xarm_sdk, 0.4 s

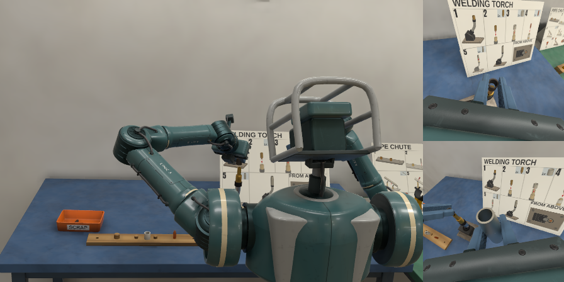R 546 -83 295, 71 44 -54, 53 -85 1, 25. L 558 93 247, 70 -41 -59, -51 -86 0, 18. Base. Camera -1068 371 766, 96 -11 -27, -10 -99 5
right.set_servo_cartesian([546.1, -82.7, 295.1, 179.4, -57.2, 32.5])
right.set_gripper_position(191)
left.set_servo_cartesian([557.8, 92.9, 246.6, -179.8, -54.0, -31.0])
left.set_gripper_position(140)
base.move(0.0, 0.0, 0.0)

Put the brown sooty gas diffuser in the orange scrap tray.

right.set_servo_cartesian([545.9, -82.4, 295.5, 179.4, -57.2, 32.6])
right.set_gripper_position(0)
left.set_servo_cartesian([559.8, 171.4, 250.4, -180.2, -53.4, -25.0])
left.set_gripper_position(115)
